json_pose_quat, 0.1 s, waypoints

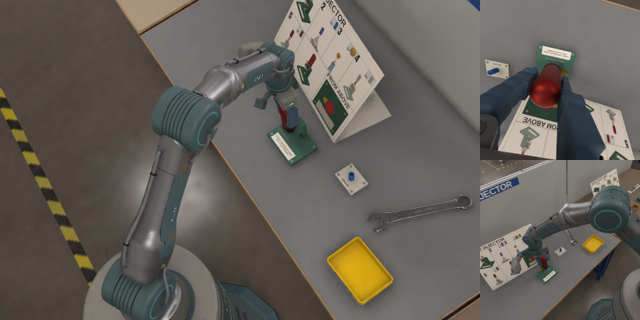R 498 409 172, 0 0 -100, -16 99 0, 39. Base. Camera 346 -415 1680, -1 43 -90, 94 -31 -16
{"arm": {"position": [0.498, 0.409, 0.172], "rotation": [0.002, -0.079, 0.997, 0.000], "gripper": 0.039}, "base": [0.000, 0.000, 0.000]}

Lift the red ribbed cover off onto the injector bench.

{"arm": {"position": [0.488, 0.402, 0.172], "rotation": [0.002, -0.407, 0.913, 0.000], "gripper": 0.029}, "base": [-0.001, 0.000, 0.000]}
